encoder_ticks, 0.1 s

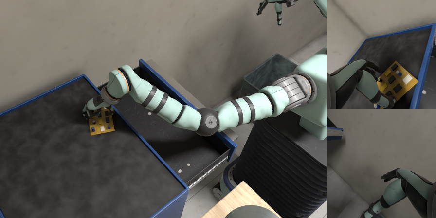R joints 146 51 -79 118 -110 108 -115, 368 3 1127, -7 0 -100, 100 0 -7, 81, tips 13 -10 103, 18 89 104, 3 90 105. L joints 36 82 19 54 78 -104 63, 451 757 986, 4 -10 -99, -44 -90 7, 46, tips 12 0 102, 13 -79 103, 5 -36 62. Torso joints 165. Camera -149 1050 1824, 45 -45 -77, -64 -76 7
3714,2623,1150,3387,801,3274,734,81,13,-10,103,18,89,104,3,90,105,2454,2985,2260,2661,2935,867,2761,46,12,0,102,13,-79,103,5,-36,62,165

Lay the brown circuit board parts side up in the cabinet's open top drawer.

3714,2623,1150,3387,801,3274,734,81,13,-10,103,18,89,104,3,90,105,2437,2979,2267,2672,2935,872,2766,46,12,0,102,12,-79,103,5,-36,62,165
